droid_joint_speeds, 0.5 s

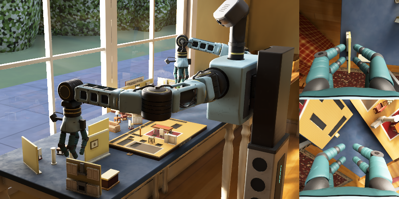R joints 94 66 -81 95 -88 102 -108, 482 -357 201, 0 0 -100, 73 -69 0, 16, tips 19 -17 131, 19 16 131, -19 16 131, -19 -17 131. L joints 75 89 -73 85 -91 92 -87, 406 558 132, -1 0 -100, 12 -99 0, 18, tips 19 17 131, 19 -17 131, -19 -17 131, -19 17 131. Torso joints 650. Base. Camera -484 1483 671, 51 -81 -27, -84 -54 1

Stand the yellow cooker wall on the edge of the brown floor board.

[0.00, 0.00, 0.00, 0.00, 0.00, 0.00, 0.00, 0.85, 0.000, 0.000, 0.000, 0.000, 0.000, 0.000, 0.000, 0.000, 0.000, 0.000, 0.000, 0.000, -0.09, 0.00, -0.05, 0.00, 0.01, -0.14, 0.00, 0.84, 0.000, 0.000, 0.000, 0.000, 0.000, 0.000, 0.000, 0.000, 0.000, 0.000, 0.000, 0.000, 0.000, 0.000, 0.000, 0.000]
